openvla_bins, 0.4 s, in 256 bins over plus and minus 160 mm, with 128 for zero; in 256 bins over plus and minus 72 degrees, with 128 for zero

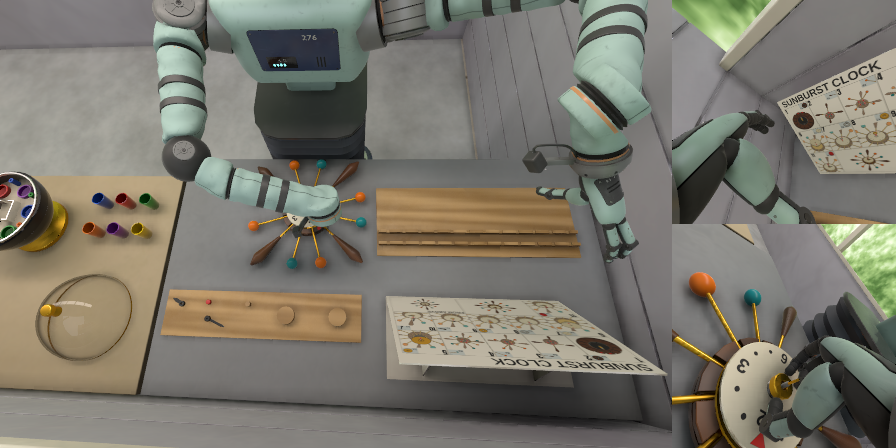R -81 -46 924, 7 35 94, -55 -77 33, 19, tips 13 18 90, 14 62 91, 5 37 59. L 370 1 531, 6 36 93, -57 -75 32, 81, tips 13 28 92, 18 -107 92, 4 -108 93. Base. Camera 1619, -6 -35 -93

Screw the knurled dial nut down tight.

126 128 127 123 96 45 61 128 128 128 128 128 128 128 128 128 128 128 128 128 128 128 255 128 128 128 128 128 128 128 128 128 128 128 128
